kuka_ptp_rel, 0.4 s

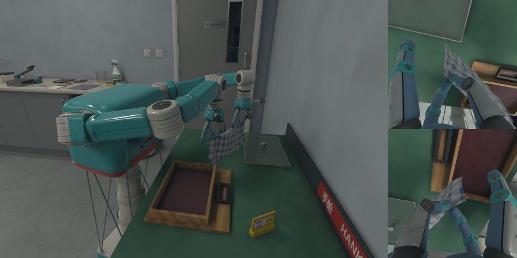R joints 103 15 -64 74 97 -100 -77, 426 61 228, 0 0 -100, -93 36 0, 0, tips 0 -10 121, 75 0 122, 0 3 120, -76 0 122. L joints 87 60 -61 90 -83 103 28, 506 267 226, 0 0 -100, 93 -37 0, 0, tips 0 2 124, 78 0 121, 0 -10 124, -76 0 122. Torso joints 393. Base. Camera 647 -734 604, -33 86 -39, 93 36 0

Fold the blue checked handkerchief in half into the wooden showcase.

R: PTP_REL {A1 -1.48, A2 2.43, A3 0.21, A4 2.84, A5 -0.19, A6 -0.15, A7 -1.45}
R: GRIP(0.1)
L: PTP_REL {A1 0.35, A2 -1.48, A3 -0.24, A4 0.80, A5 0.05, A6 -0.21, A7 3.80}
SET_base({forward 1.8, left -0.3, turn_left 0.28})
